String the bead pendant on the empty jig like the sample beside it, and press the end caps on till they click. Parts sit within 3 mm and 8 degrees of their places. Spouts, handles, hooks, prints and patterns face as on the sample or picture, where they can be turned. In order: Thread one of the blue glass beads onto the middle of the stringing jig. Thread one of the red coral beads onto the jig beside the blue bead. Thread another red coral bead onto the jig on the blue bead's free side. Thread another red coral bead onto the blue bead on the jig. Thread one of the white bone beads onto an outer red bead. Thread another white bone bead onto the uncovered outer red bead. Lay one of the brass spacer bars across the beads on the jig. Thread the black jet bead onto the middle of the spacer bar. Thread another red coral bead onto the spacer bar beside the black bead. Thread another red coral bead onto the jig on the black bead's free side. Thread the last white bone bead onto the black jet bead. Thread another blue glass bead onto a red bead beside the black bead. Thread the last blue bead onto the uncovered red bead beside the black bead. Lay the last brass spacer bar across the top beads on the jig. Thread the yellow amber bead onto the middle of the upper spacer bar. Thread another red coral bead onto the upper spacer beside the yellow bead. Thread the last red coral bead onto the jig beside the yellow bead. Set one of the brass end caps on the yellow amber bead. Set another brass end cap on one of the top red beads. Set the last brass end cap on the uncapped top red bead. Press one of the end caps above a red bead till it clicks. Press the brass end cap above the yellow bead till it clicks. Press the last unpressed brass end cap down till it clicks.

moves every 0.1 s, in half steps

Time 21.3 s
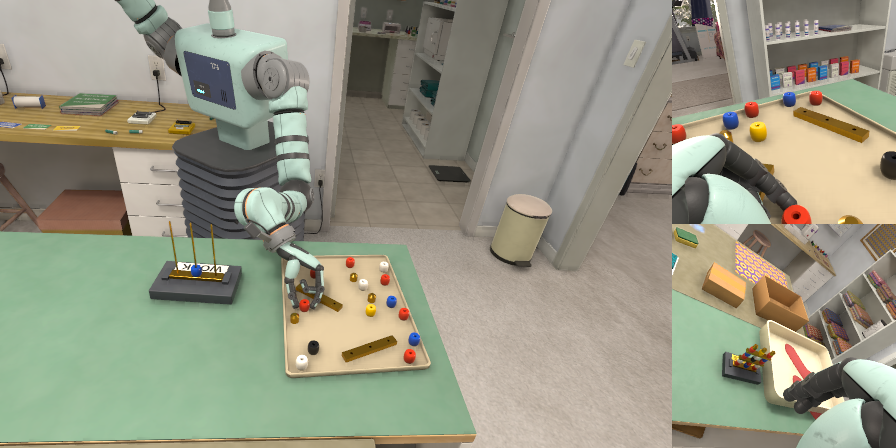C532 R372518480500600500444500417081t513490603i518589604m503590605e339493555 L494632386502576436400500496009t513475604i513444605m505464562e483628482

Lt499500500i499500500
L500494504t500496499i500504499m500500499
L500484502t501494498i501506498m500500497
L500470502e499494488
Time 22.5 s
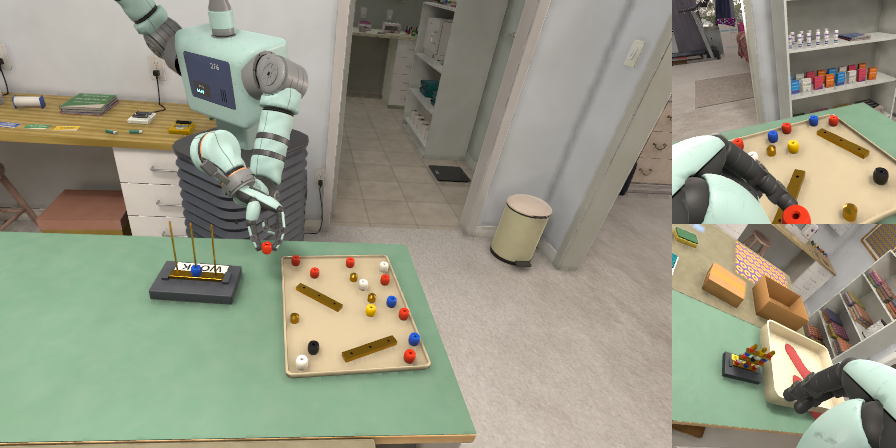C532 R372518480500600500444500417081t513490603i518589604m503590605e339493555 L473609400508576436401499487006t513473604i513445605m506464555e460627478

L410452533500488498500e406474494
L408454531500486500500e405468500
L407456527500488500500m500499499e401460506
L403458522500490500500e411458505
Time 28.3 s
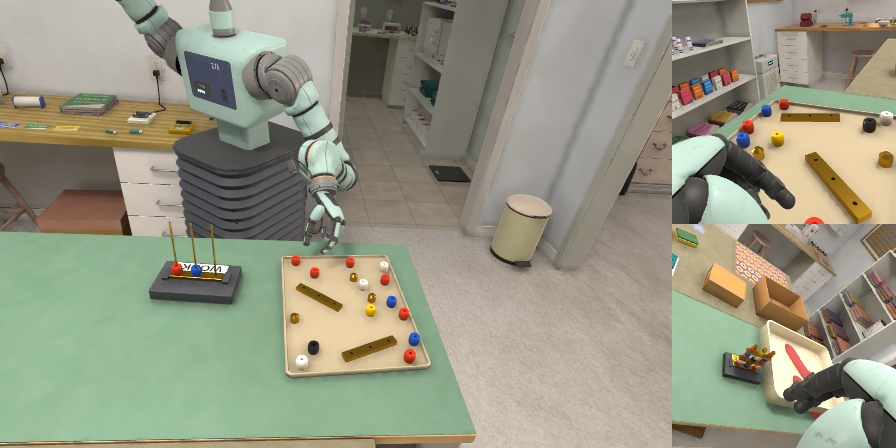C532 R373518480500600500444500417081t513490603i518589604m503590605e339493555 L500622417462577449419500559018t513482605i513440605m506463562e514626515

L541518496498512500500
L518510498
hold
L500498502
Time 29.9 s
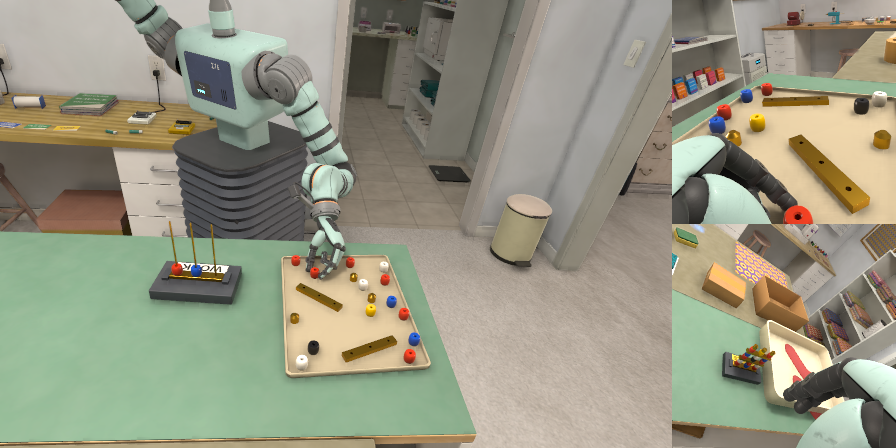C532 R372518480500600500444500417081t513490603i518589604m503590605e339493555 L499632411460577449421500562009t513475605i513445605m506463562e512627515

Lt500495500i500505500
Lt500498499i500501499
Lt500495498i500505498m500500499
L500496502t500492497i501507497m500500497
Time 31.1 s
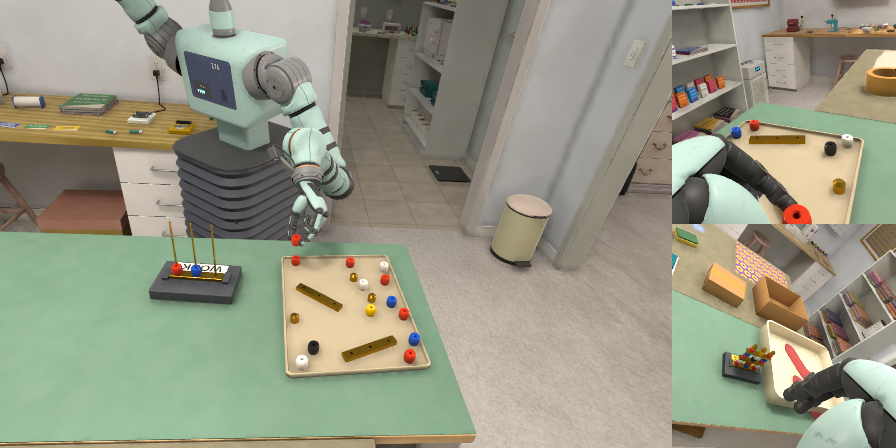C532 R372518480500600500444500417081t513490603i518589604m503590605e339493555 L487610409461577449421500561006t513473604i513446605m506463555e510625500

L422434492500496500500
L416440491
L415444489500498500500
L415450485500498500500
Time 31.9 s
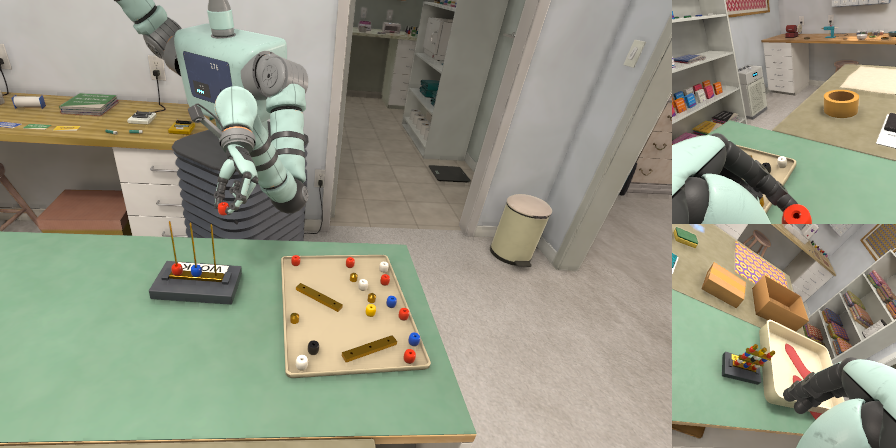C532 R372518480500600500444500417081t513490603i518589604m503590605e339493555 L456593403463577448419500558006t513473604i513446605m506463554e479622472

hold
L500496502
hold
hold
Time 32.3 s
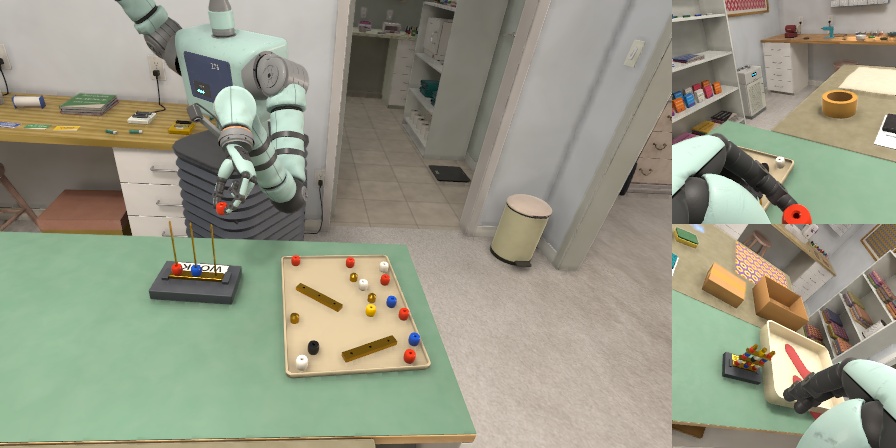C532 R372518480500600500444500417081t513490603i518589604m503590605e339493555 L456593403462577448419500558006t513473604i513446605m506463554e479622471

hold
L494496497
L491496491
L487498487
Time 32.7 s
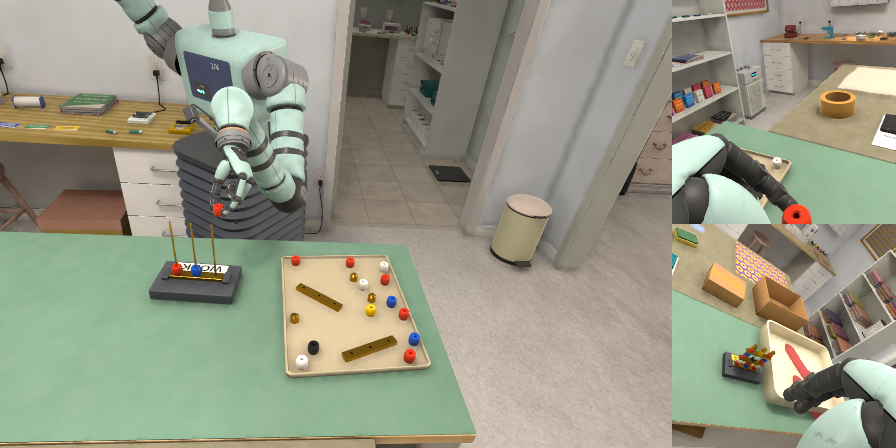C532 R372518480500600500444500417081t513490603i518589604m503590605e339493555 L454593401463577448419500558006t513473604i513446605m506463554e478621470

L484500484
L487502489
L490504495
L496504500
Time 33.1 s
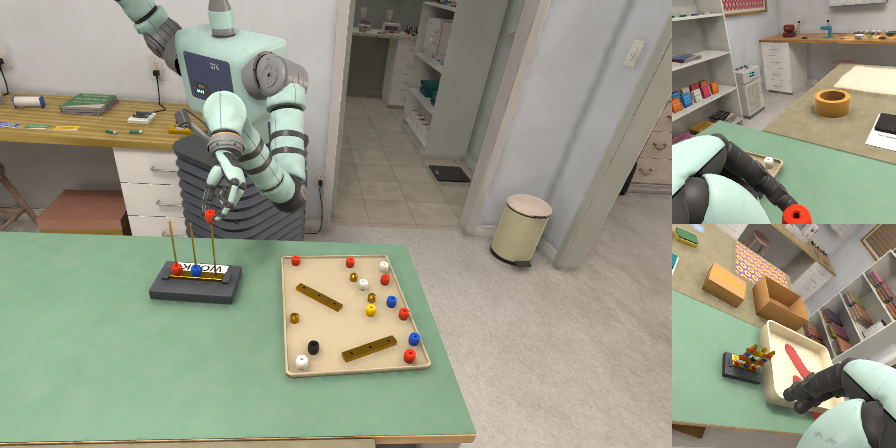C532 R372518480500600500444500417081t513490603i518589604m503590605e339493555 L452595398463577448419500558006t513473604i513446605m506463554e479620469

L498504502
L500508502
L500514502e521502508
L500526504e529504513
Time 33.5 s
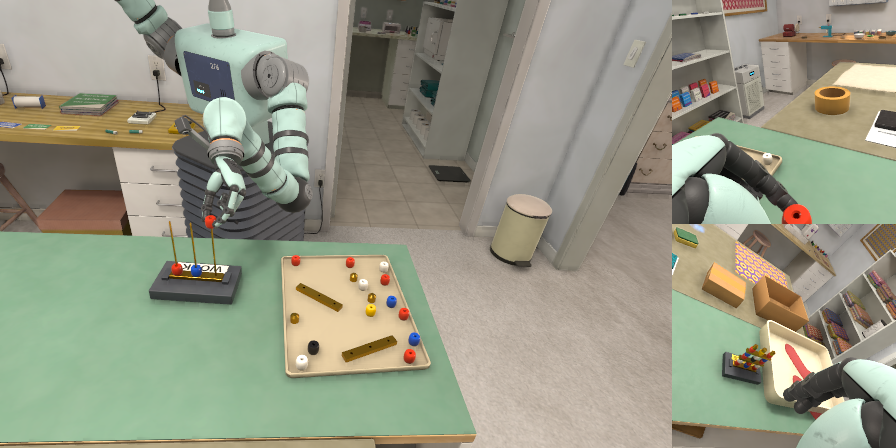C532 R372518480500600500444500417081t513490603i518589604m503590605e339493555 L452598398462577448419500558006t513473604i513446605m506463554e482621470

L500540504e534508520
L500556504e541510528
L500568502e545510533
L500574502e541508532
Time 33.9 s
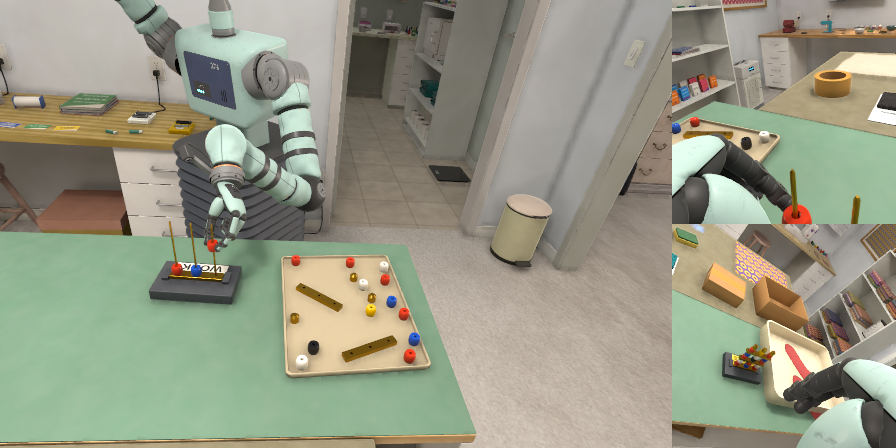C532 R372518480500600500444500417081t513490603i518589604m503590605e339493555 L452612398463577448419500558006t513473604i513446605m506463554e490623476

L500572504e535508530
L500558504e526504523
L500540504t501495499i501505499e517502514
L500520502t500498500i500502500
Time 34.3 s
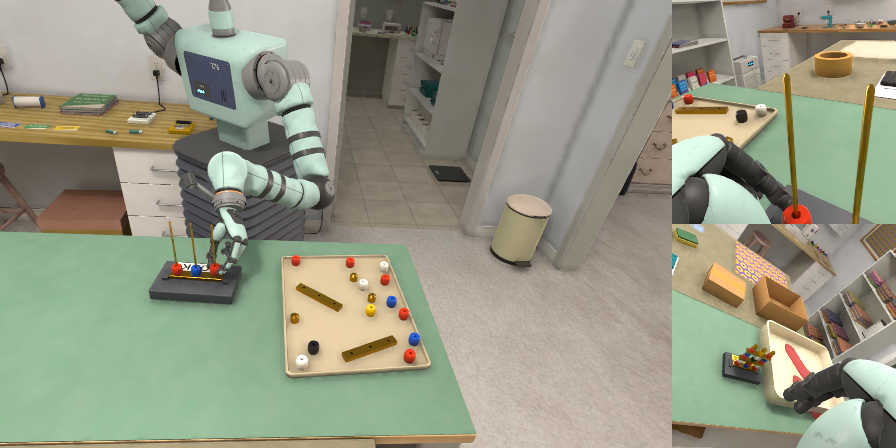C532 R372518480500600500444500417081t513490603i518589604m503590605e339493555 L452625398463577448419500558007t513473604i513446605m506463554e497624482

L500506502t500501500i500499500
Lt500501500i500499500
Lt500502500i500498500
Lt500502500i500498500
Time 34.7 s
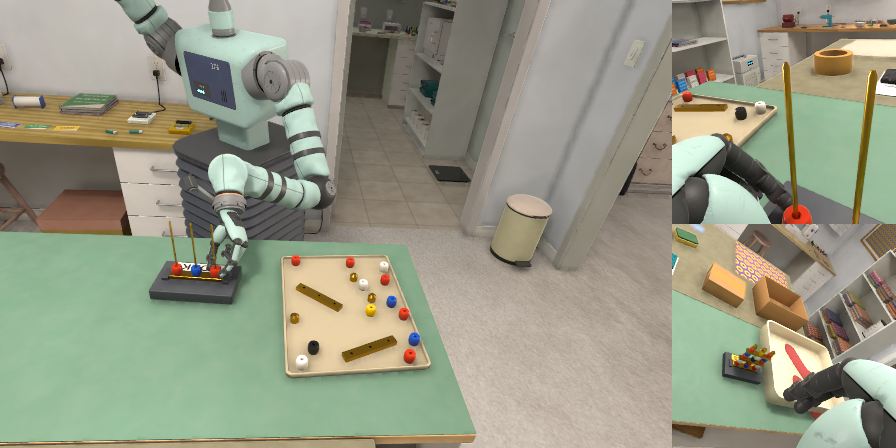C532 R372518480500600500444500417081t513490603i518589604m503590605e339493555 L452625398462577448419500558009t513475604i513444605m506463554e497624482

hold
Lt500503500m500500503
Lt500503500m500500505
L503490508m500501506
L508482517m500500505
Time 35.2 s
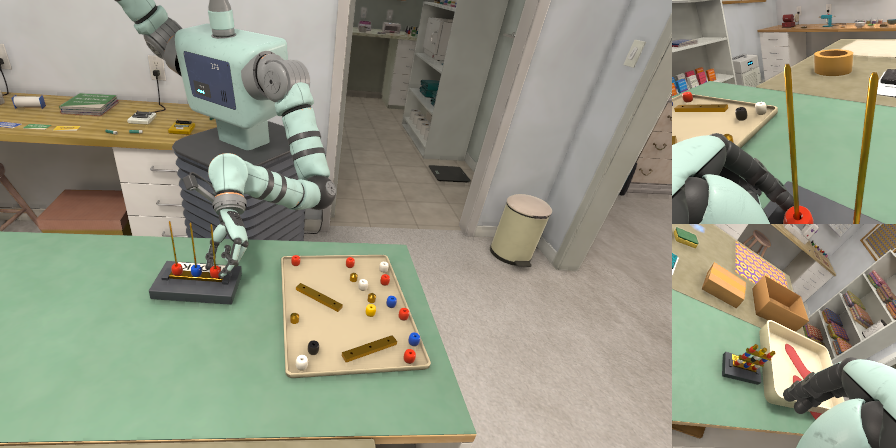C532 R372518480500600500444500417081t513490603i518589604m503590605e339493555 L452625398462577448419500558013t512479605i513443605m506464558e497624482

L518472524t501503500i500497500m500500502
L525466531t500503500m500500502
L538466538500498500500e522502522
L562470547e542498537
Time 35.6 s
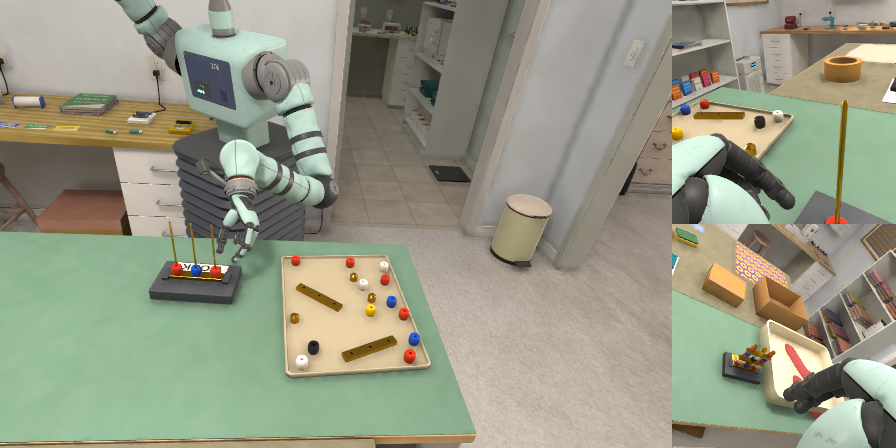C532 R372518480500600500444500417081t513490603i518589604m503590605e339493555 L458619405463577448419500558017t513481604i513440605m506464561e500625486

L581478549500498500500t500501500e557494552
L590486547e564490561
L592490544500498500500e567484567
L594496542500496498500e565478575
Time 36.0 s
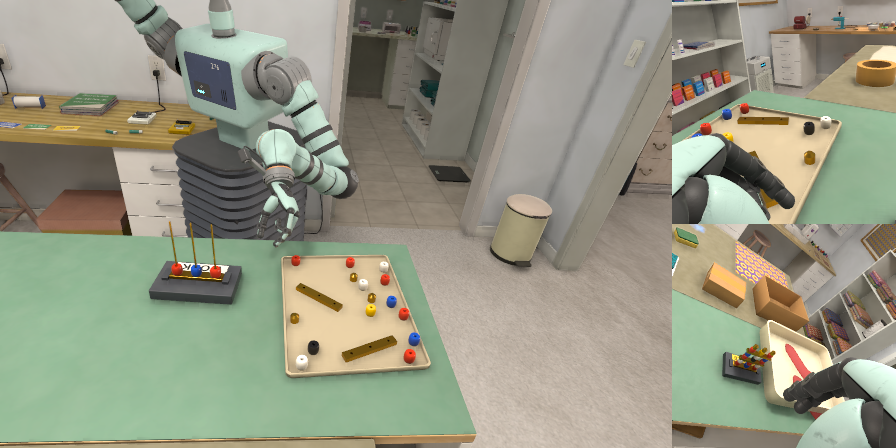C532 R373518480500600500444500417081t513490603i518589604m503590605e339493555 L477616414463576447418499557018t513482604i513440605m506464562e514623500

L594500542500496498500e558474580
L594502540500496500500e552472586
L595504538500496500500e542470585
L595508536e532470584
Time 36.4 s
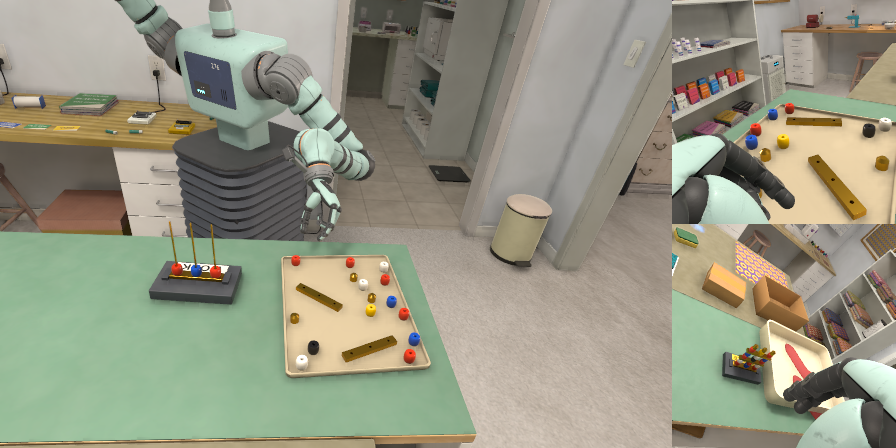C532 R372518480500600500444500417081t513490603i518589604m503590605e339493555 L498617423464577447417499555018t513482604i513440605m506464562e526616519

L593514530498496498500e524472579
L594522526e515476572
L577524518
L551524509500498500500
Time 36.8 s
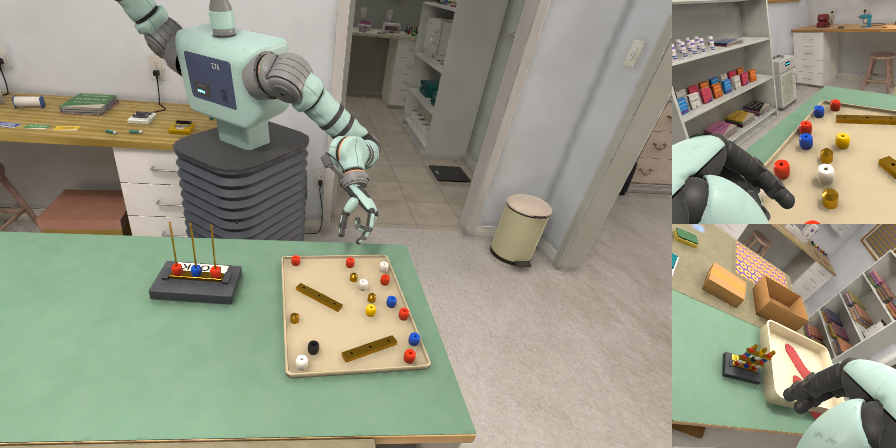C532 R372518480500600500444500417081t513490603i518589604m503590605e339493555 L518622428465577446416500554018t513482604i513440605m506464562e530611534

L526518503
L510508501
hold
hold
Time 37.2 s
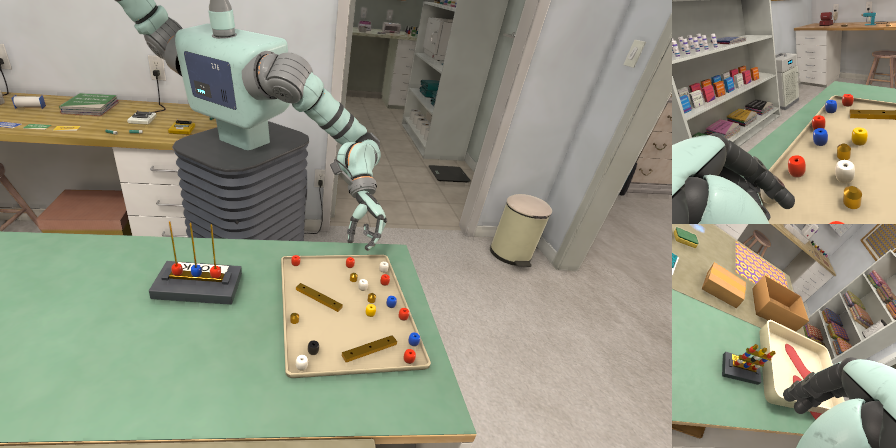C532 R372518480500600500444500417081t513490603i518589604m503590605e339493555 L522625428466577446415500553018t513482604i513440605m506464562e529611536

hold
hold
hold
L498496502
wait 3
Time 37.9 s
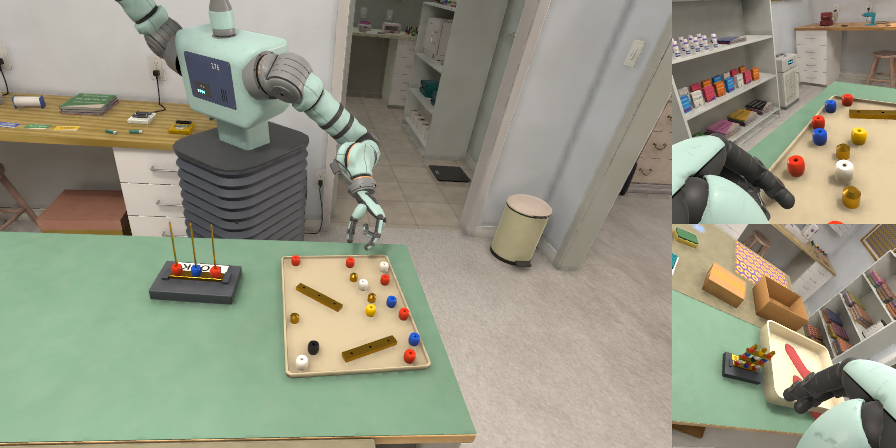C532 R372518480500600500444500417081t513490603i518589604m503590605e339493555 L522624428466577446415500553018t513482604i513440605m506464562e529611536

L494500495
L489506489
L486516480
L484522476
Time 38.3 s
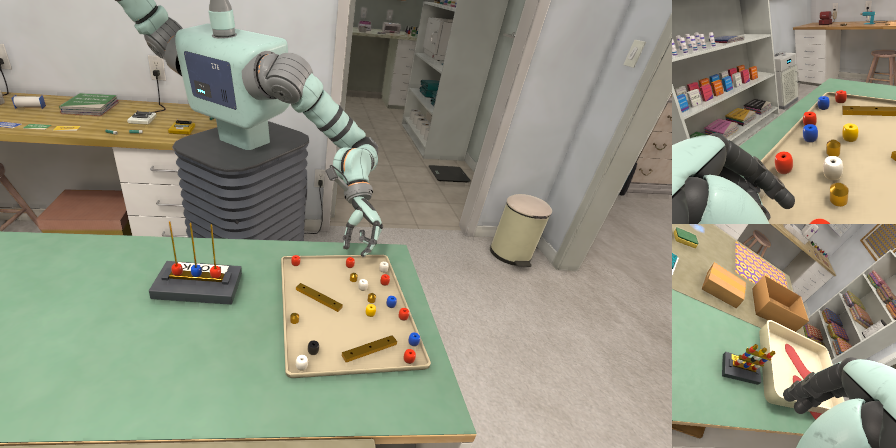C532 R372518480500600500444500417081t513490603i518589604m503590605e339493555 L519628424466577446415500553018t513482604i513440605m506464562e528613533

L486522480
L489522489t500497500i500502500
L494514495t500495500i500504500
L498504500t500495500
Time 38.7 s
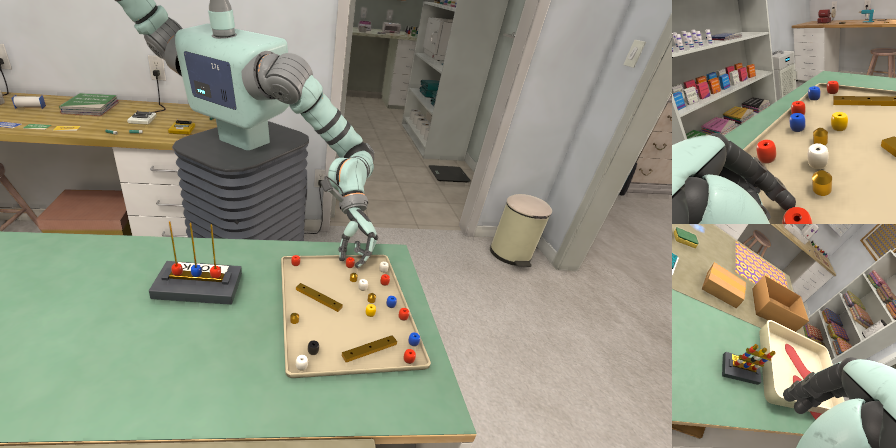C532 R372518480500600500444500417081t513490603i518589604m503590605e339493555 L517632421466577446415500553014t513479604i513442605m506464562e525617530

Lt500495500i500504500
Lt500496500i500504500
Lt500496500i500504500
Lt500496500i500504500
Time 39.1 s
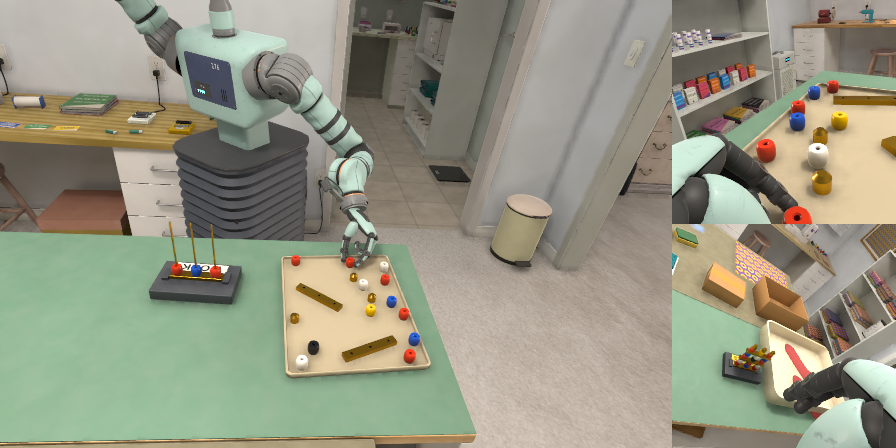C532 R372518480500600500444500417081t513490603i518589604m503590605e339493555 L517632421466577446415500553008t513475605i513445605m506464562e525617530

Lt500499500i500501500
Lt500495498i500505498m499499499
L500492504t501493498i501507498m500500497
L500476504
L496458502t500492498i501507498m500500497
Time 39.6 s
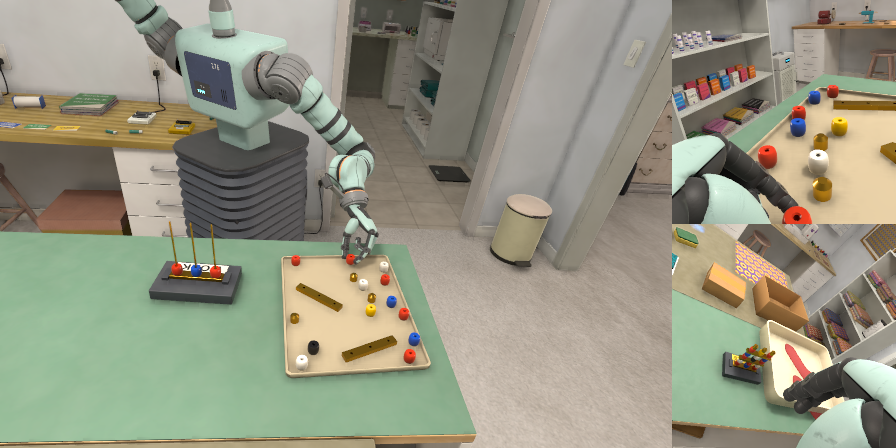C532 R372518480500600500444500417081t513490603i518589604m503590605e339493555 L517629422466577446415500553006t513474604i513446605m506464559e526616529

L478444500500496500500m500500497
L454434495500490500500e501502452
L431434491500486500500
L413442489500484500500t501493498m500500497
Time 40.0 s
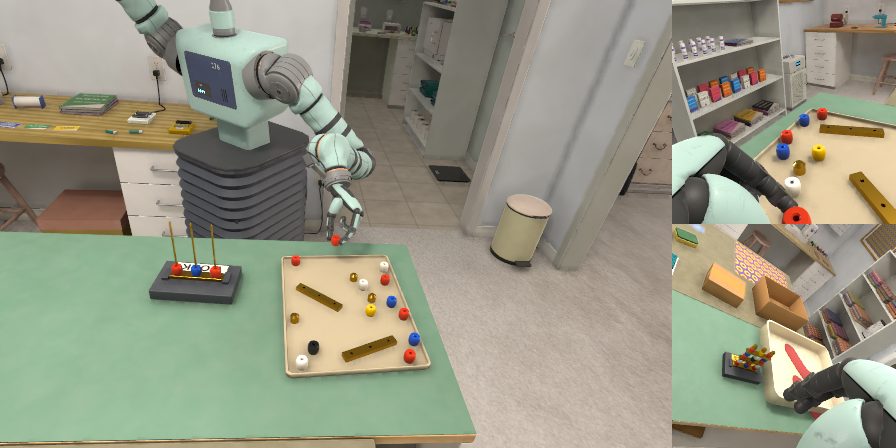C532 R372518480500600500444500417081t513490603i518589604m503590605e339493555 L506616420470577443411500546006t512474604i513447605m506464557e525617519

L403448486500480500500
L401452486500478500500
L401454486500476500500e353554382
L401456484500472500500m500499499e302552395
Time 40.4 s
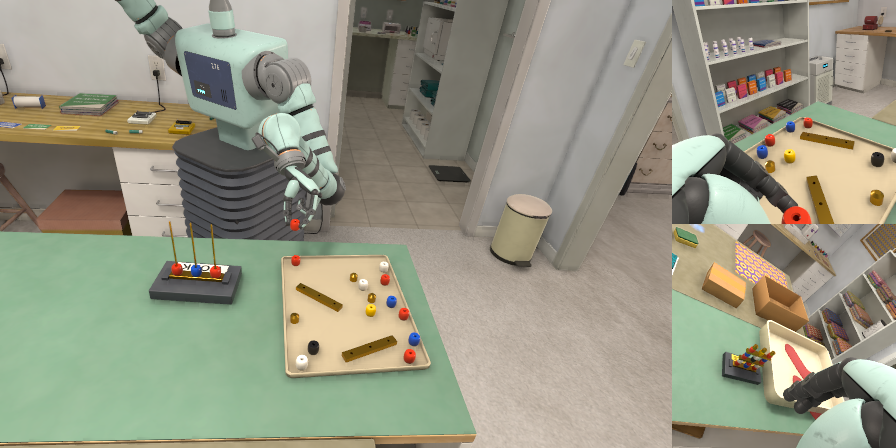C532 R373518479500600500444500417081t513490603i518589604m503590605e339493555 L485606416480576438405500530006t512474604i513447605m506464554e503627494

L397458483500472498500e287526416
L395460483502474498500e307496440
L397462481502476500500e335476459
L398464479500478500500e360464472
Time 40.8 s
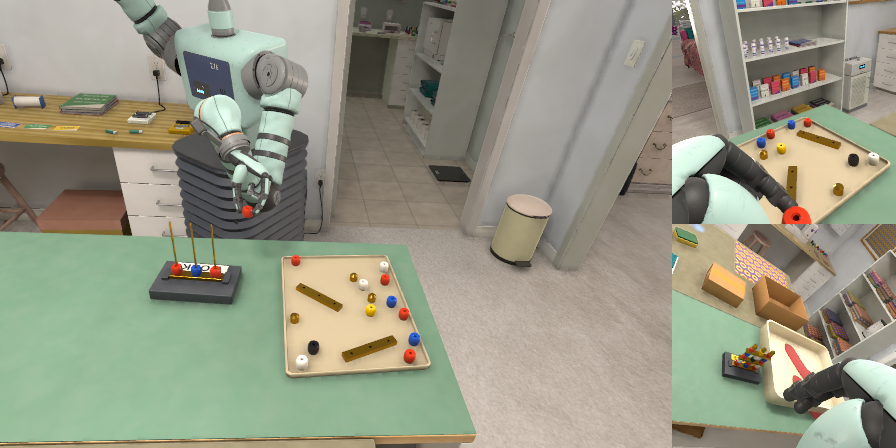C532 R372518480500600500444500417081t513490603i518589604m503590605e339493555 L462598411493577436401499511007t512474604i513447605m506463553e461628480

L400468476500482500500e381458480
L406470474500484500500e397454487
L428478477498488500500e426462492
L454488481498494500500
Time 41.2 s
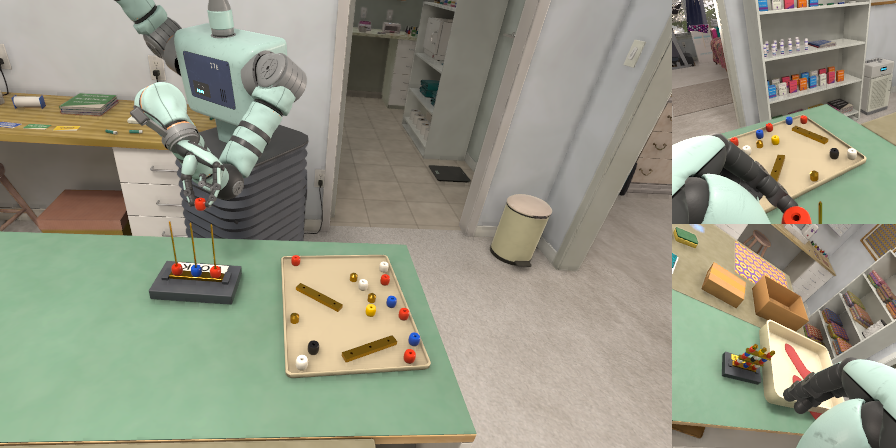C532 R372518480500600500444500417081t513490603i518589604m503590605e339493555 L444593405500577436400500500007t512474604i513447605m506463553e438618477

L479494490
hold
hold
hold
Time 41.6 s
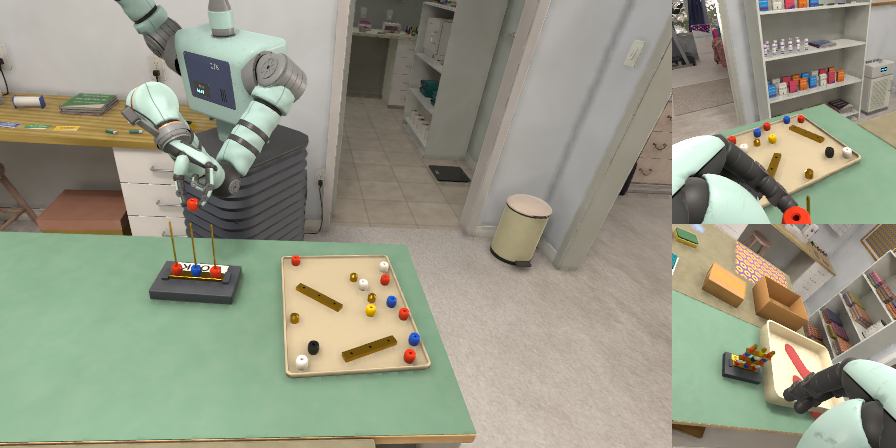C532 R372518480500600500444500417081t513490603i518589604m503590605e339493555 L442593404500577436400500500007t512474604i513447605m506463553e436617476

hold
hold
L502498502
hold
hold
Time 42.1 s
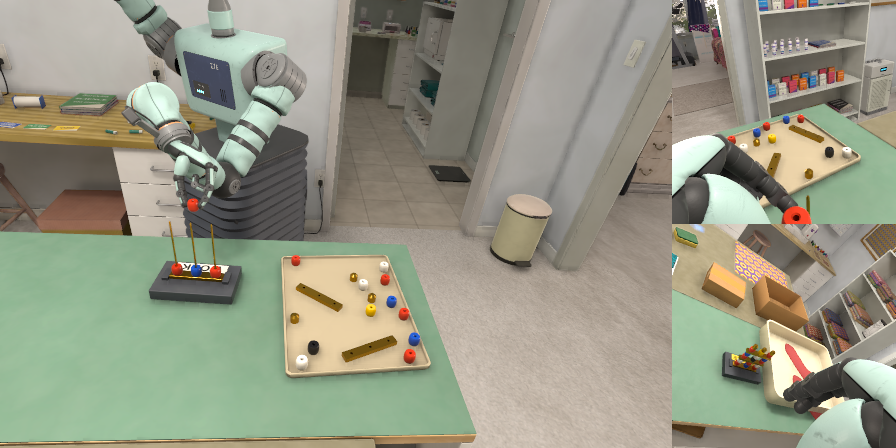C532 R372518480500600500444500417081t513490603i518589604m503590605e339493555 L442593404500576436400500500007t512474604i513447605m506463553e436617476

hold
L501498494
L502498484
L502498480
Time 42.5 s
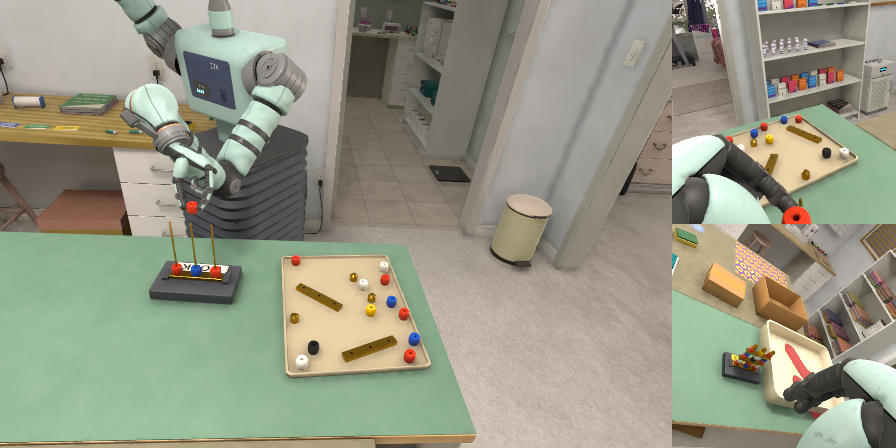C532 R372518480500600500444500417081t513490603i518589604m503590605e339493555 L443593401500577436400500499007t512474604i513447605m506463553e437617475

L500498480
L500502484
L501504490
L500506496
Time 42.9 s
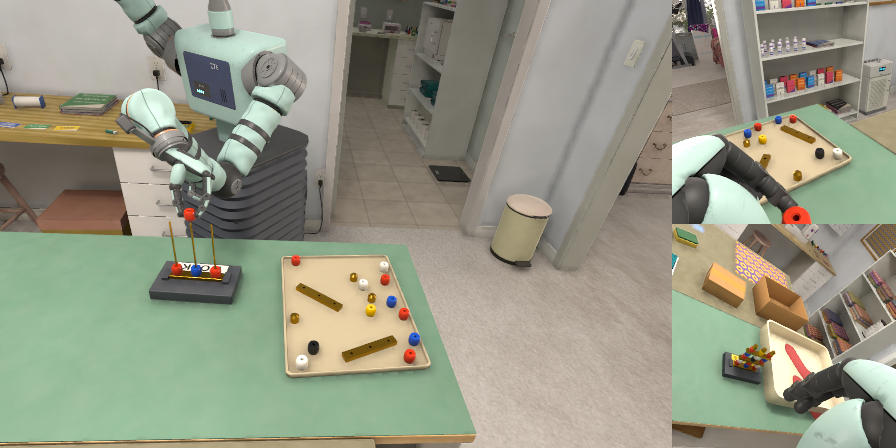C532 R372518480500600500444500417081t513490603i518589604m503590605e339493555 L443595398500577436400500499007t512474604i513447605m506463553e438616473

L500506500
L500508502
L500514502
L500532502
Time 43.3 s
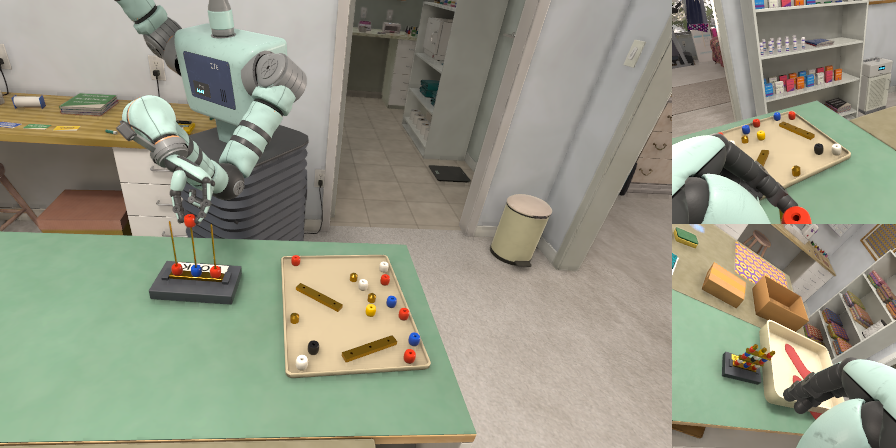C532 R372518480500600500444500417081t513490603i518589604m503590605e339493555 L442598398500576436400500500007t512474604i513447605m506463553e439617474

L502552504
L502570504e530532523
L500580502e536532526
L502570502e528524523
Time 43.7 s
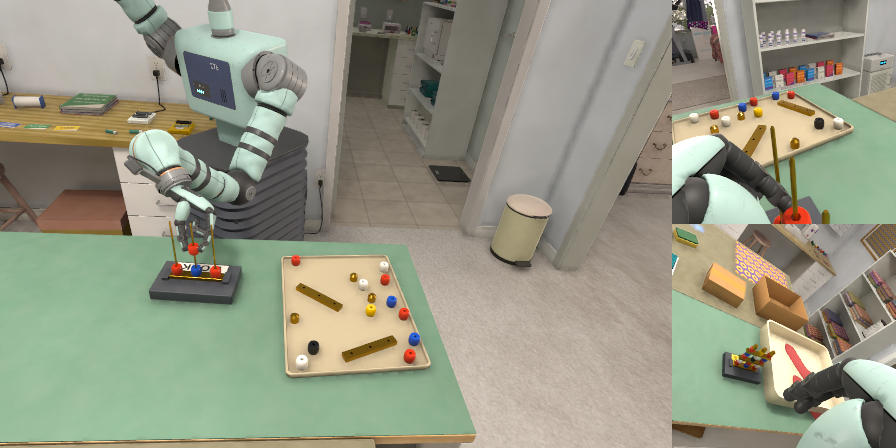C532 R372518480500600500444500417081t513490603i518589604m503590605e339493555 L442615398500576436400500499007t512474604i513447605m506463553e445624480

L502552502t501495499i501505499e520516516
L500528502t500498500i500502500
L500508502t500501500i500499500
Lt500501500i500499500
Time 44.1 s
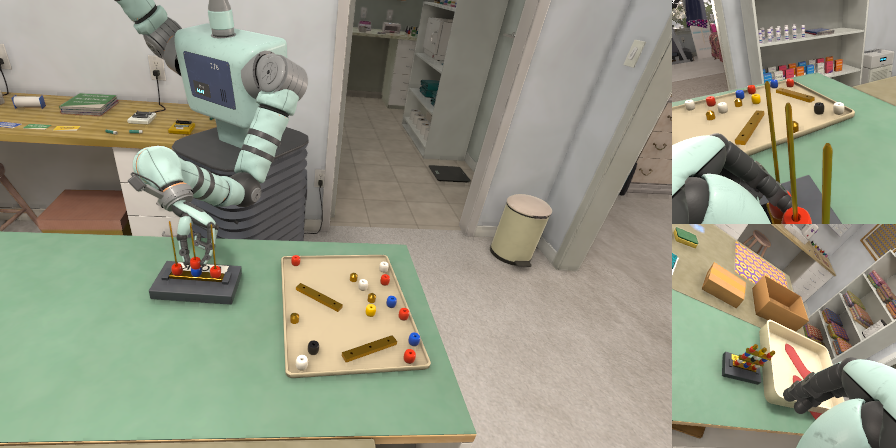C532 R372518480500600500444500417081t513490603i518589604m503590605e339493555 L442621398500576436400500500009t512475605i513445605m506463553e448626482

Lt500502500i500498500
Lt500502500i500498500
Lt500502500i500498500
Lt500503500m500501503
L500494504m500500505
L501486514i500499500m500501506
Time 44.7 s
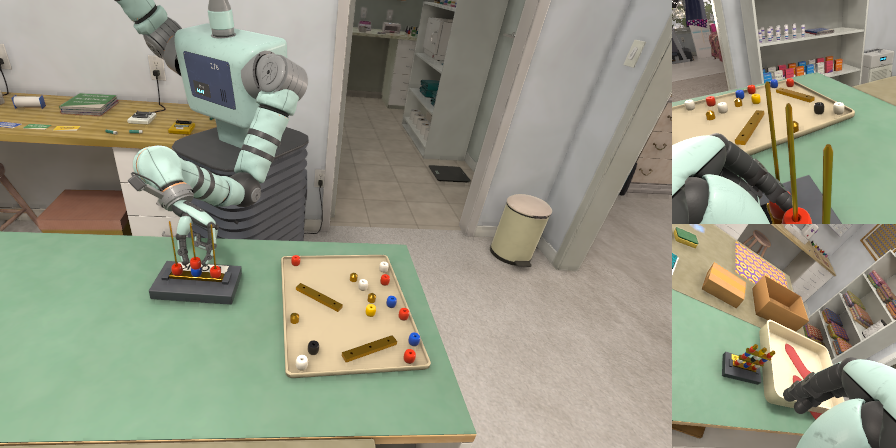C532 R372518480500600500444500417081t513490603i518589604m503590605e339493555 L442620398500576436400500500013t512478605i513443605m506463556e448626482

L502478524t501502500i500498500m500500505
L503470532t501503500i500497500m500500504
L510468537
L540472538500498500500t500502500
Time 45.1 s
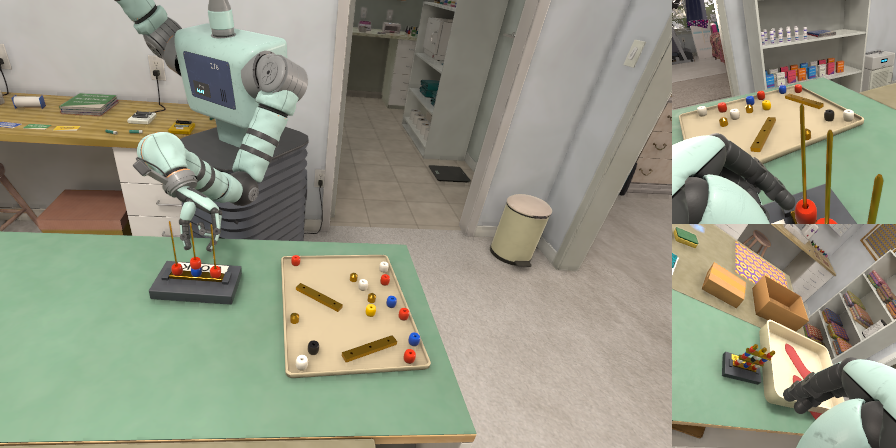C532 R372518480500600500444500417081t513490603i518589604m503590605e339493555 L444615404500576435400500500017t513481605i513440605m506463561e446627485

L571480535500496498500e533516513
L590490527500496498500m500500501e551520509
L598498522500496500500e555520510
L601504518500496500500e557518512
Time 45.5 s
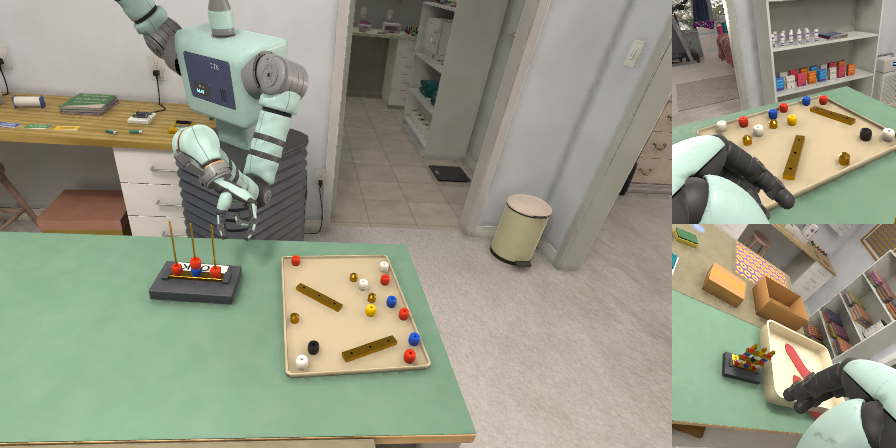C532 R372518480500600500444500417081t513490603i518589604m503590605e339493555 L462613410501576436400500497018t513482605i513439605m506463562e455631488

L599504514500494500500e561514512
L599506514500494500500e563510513
L599508512500494498500e565508515
L599510510500494498500e565506515
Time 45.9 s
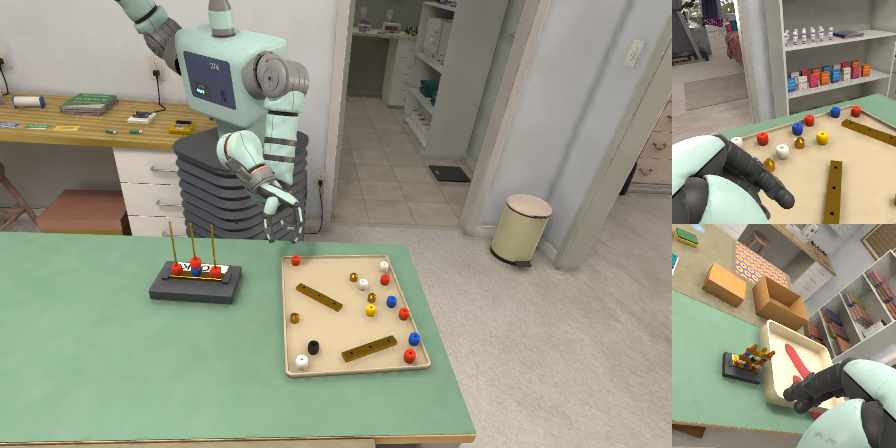C532 R372518480500600500444500417081t513490603i518589604m503590605e339493555 L484615413504577436400500494018t513482605i513439605m506463562e469634492

L600512508500494500500e567504517
L600514506e568500519
L598516502500496500500e570496521
L597520500e570492521
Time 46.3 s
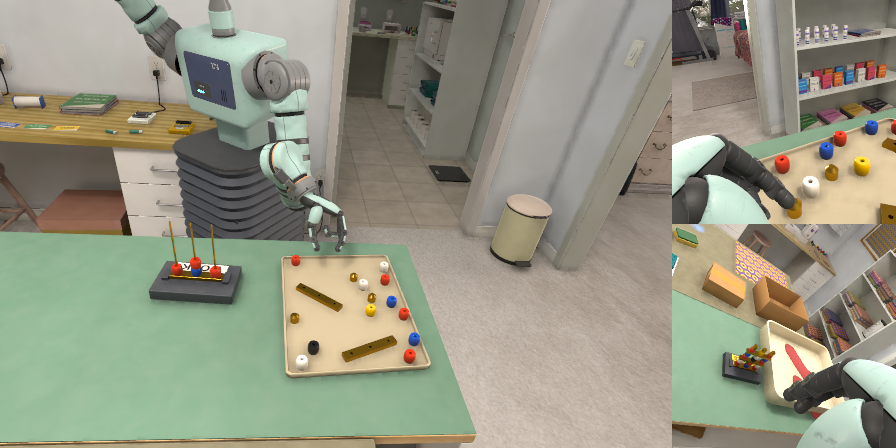C532 R372518480500600500444500417081t513490603i518589604m503590605e339493555 L507619413506577436400499490018t513482605i513439605m506463562e485634496

L589520497498496498500e568490521
L565518495e551490515
L541514494500498500500e531492509
L518506498
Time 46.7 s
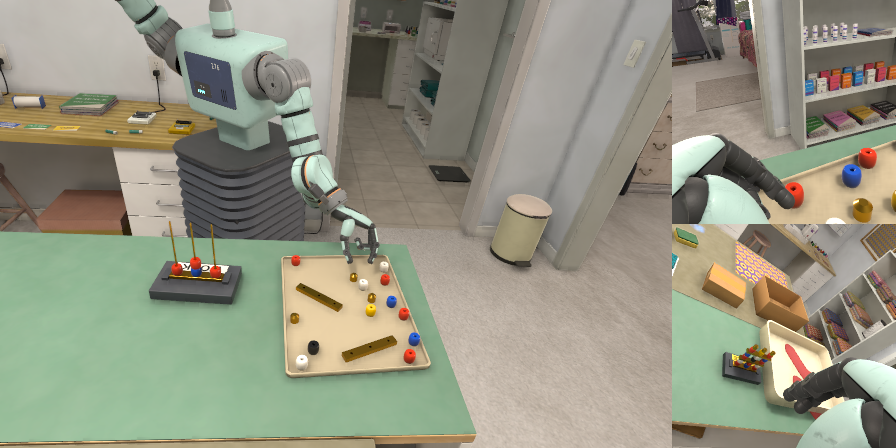C532 R373518480500600500444500417081t513490603i518589604m503590605e339493555 L522624412507577436401500488018t513482605i513439605m506463562e496632499

hold
hold
L500496502
hold
